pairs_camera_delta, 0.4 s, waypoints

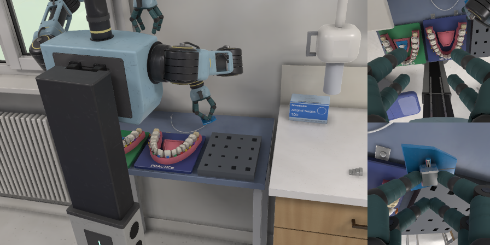R 99 -26 1656, 31 91 28, 95 -32 -2, 15, tips 18 -14 130, 19 17 130, -19 7 128, -19 -5 128. L -136 -358 1495, 8 86 50, 92 14 -38, 50, tips 19 33 131, 19 -33 131, -19 -33 131, -19 33 131. Base. Camera 913, -8 -86 -50

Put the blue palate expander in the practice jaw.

R: position x=-92 y=+21 z=-47 rotation rx=+4.0 ry=+50.3 rz=+29.4 grip=-15 thumb thumb_x=+0 thumb_y=+13 thumb_z=-5 index index_x=+0 index_y=-19 index_z=-8 middle middle_x=+0 middle_y=-12 middle_z=-6 ring ring_x=+0 ring_y=+12 ring_z=-6 | L: position x=+1 y=+0 z=+0 rotation rx=+0.1 ry=+0.0 rz=+0.0 grip=+1 thumb thumb_x=+0 thumb_y=+0 thumb_z=+0 index index_x=+0 index_y=-1 index_z=+0 middle middle_x=+0 middle_y=-1 middle_z=+0 ring ring_x=+0 ring_y=+0 ring_z=+0 | base forward=+0 left=+0 turn_left=+0.0
